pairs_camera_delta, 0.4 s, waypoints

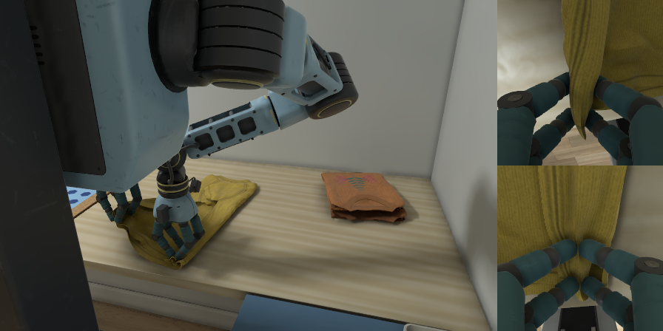R -143 176 758, 2 93 38, 92 13 -36, 0, tips 19 -10 128, 19 6 128, -19 8 129, -19 -8 129. L -281 103 800, 2 93 38, 85 19 -50, 0, tips 19 8 132, 19 -8 132, -19 -8 133, -19 8 133. Base. Camera 465, -2 -93 -38

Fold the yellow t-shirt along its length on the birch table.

R: position x=-2 y=-7 z=-1 thumb thumb_x=+0 thumb_y=+24 thumb_z=-15 index index_x=+0 index_y=-34 index_z=-27 middle middle_x=+0 middle_y=-35 middle_z=-28 ring ring_x=+0 ring_y=+36 ring_z=-27 | L: position x=+0 y=+0 z=+0 thumb thumb_x=+0 thumb_y=-32 thumb_z=-22 index index_x=+0 index_y=+45 index_z=-39 middle middle_x=+0 middle_y=+44 middle_z=-38 ring ring_x=+0 ring_y=-43 ring_z=-38 | base forward=+0 left=+0 turn_left=+0.0
